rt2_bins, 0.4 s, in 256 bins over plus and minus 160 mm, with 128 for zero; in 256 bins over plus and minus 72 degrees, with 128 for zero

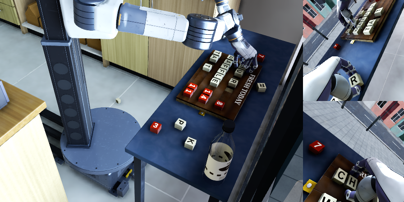R 654 -37 794, 0 -1 -100, 86 -52 0, 40, tips 15 19 124, 24 74 126, 7 73 125, -10 40 62, -22 40 55. L 610 252 780, -1 0 -100, -48 88 1, 25, tips 15 -28 124, 23 -69 125, 6 -69 125, -10 -40 63, -21 -39 56. Base. Camera 257 -1086 1588, 1 72 -69, 100 1 3

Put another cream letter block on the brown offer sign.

0 129 126 145 129 127 126 151 128 128 128 128 127 128 128 128 128 128 128 130 128 127 130 127 125 154 128 128 128 227 128 127 128 128 129 128 128 129 128 128 128 126 128 128 126 128 128 128
